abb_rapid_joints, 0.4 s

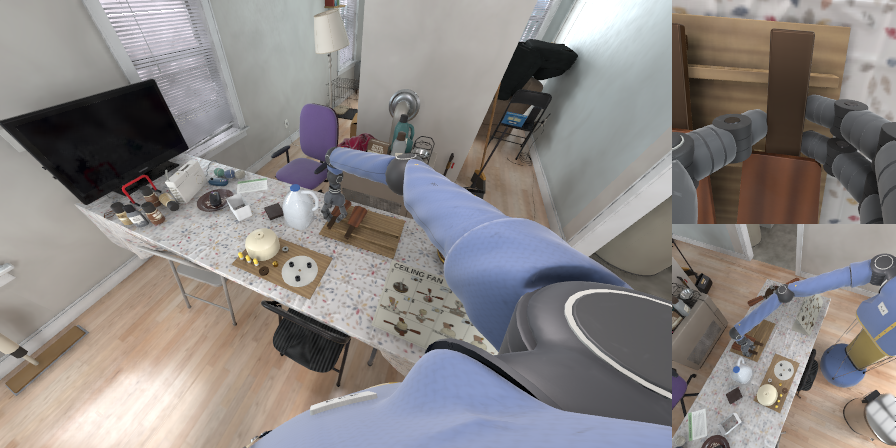R joints 72 25 -92 38 -73 0 58, 955 -372 821, -5 5 -100, 72 70 0, 22, tips 0 -22 176, 15 23 177, -15 22 178. Torso joints 883. Base. Head -23 46. Camera 134 -39 1700, 64 -27 -72, -39 -92 0
MoveAbsJ [71.8,25.4,-91.6,38.0,-73.0,0.4,58.2], vmax, fine, tool0;
g_MoveTo 22.0;
Set_thumb [0.0,-22.1,175.7];
Set_index [15.2,22.5,177.4];
Set_middle [-15.2,22.3,178.0];
Set_torso [883.4];
Set_base [0.0,0.0,0.0];
Set_head [-22.9,45.8];

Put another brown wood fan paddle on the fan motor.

MoveAbsJ [72.2,26.2,-91.3,39.6,-73.6,-0.1,58.9], vmax, fine, tool0;
g_MoveTo 7.2;
Set_thumb [0.0,-0.5,166.4];
Set_index [15.2,5.5,171.7];
Set_middle [-15.2,4.4,171.7];
Set_head [-22.8,45.8];
